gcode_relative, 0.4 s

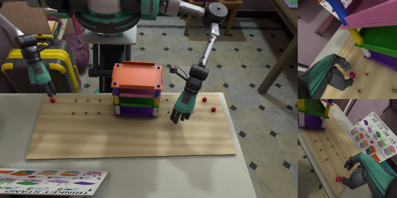R 407 -227 95, 0 -1 -100, 89 46 -1, 28, tips 15 25 124, 24 69 126, 6 68 125, -10 41 66, -21 39 59. L 502 334 47, 0 0 -100, -87 50 0, 29, tips 15 -25 124, 24 -69 126, 6 -69 125, -10 -40 66, -21 -39 60. Camera 1029 158 862, -60 5 -80, 1 100 5

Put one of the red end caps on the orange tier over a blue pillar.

T1 G91 G1 X-3.5 Y-12.1 Z-39.9 A0.8 B-0.6 C2.4 S28.5
T2 G91 G1 X0.0 Y0.0 Z0.0 A0.0 B0.0 C0.0 S28.5
